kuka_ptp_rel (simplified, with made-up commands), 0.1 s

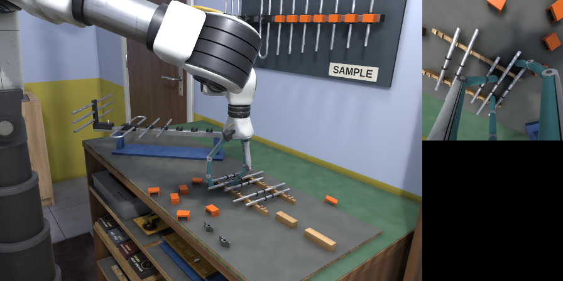R joints 63 51 -89 107 67 -76 -30, 521 -248 25, 0 0 -100, 3 100 0, 81, tips 0 8 193, 58 34 200, -58 33 200. Torso joints 485. Base. Camera -85 -903 453, 59 75 -32, 79 -61 2

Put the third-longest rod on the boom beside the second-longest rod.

GRIP(75.6)
SET_thumb({thumb_x 0.0, thumb_y 1.0, thumb_z -0.5})
